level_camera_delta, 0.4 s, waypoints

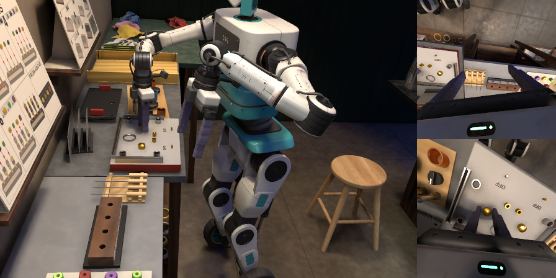R -196 754 1345, 0 100 -1, 41 0 -91, 34. L -15 594 991, -20 98 -8, 37 0 -93, 128. Base. Camera 806, 3 51 86, 100 -7 0

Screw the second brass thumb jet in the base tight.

R500501500500397500500 L500499500 B500500500
